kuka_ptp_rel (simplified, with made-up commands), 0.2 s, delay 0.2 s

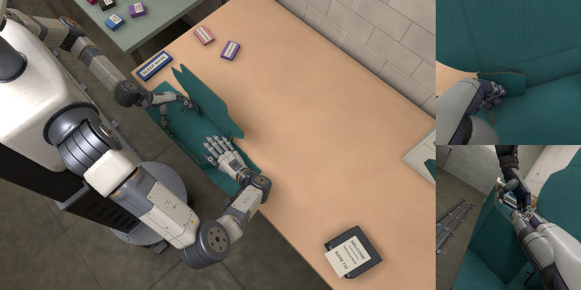R joints 12 59 -53 76 -37 64 62, 336 -273 807, -7 50 -86, 10 86 49, 28, tips 51 105 75, 27 143 96, 4 153 102, -17 144 97, -40 125 83. L joints 29 32 -92 114 -15 -61 114, 344 -33 836, 2 -50 -87, -100 -3 0, 96, tips 14 17 120, 21 -111 122, 4 -105 126, -12 -106 121, -27 -101 104. Torso joints 816. Camera 140 -618 1933, 20 33 -92, 75 -66 -7

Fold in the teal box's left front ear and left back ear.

R: GRIP(30.4)
R: SET_thumb({thumb_x -0.9, thumb_y 1.0, thumb_z 0.1})
R: SET_little({little_x 0.0, little_y -1.0, little_z 0.7})
L: PTP_REL {A1 -0.12, A2 -0.35, A3 -0.04, A4 -0.21, A5 -0.33, A6 -0.24, A7 -0.17}
L: SET_thumb({thumb_x 1.1, thumb_y -3.6, thumb_z 0.9})
L: SET_index({index_x 0.3, index_y 5.0, index_z 1.6})
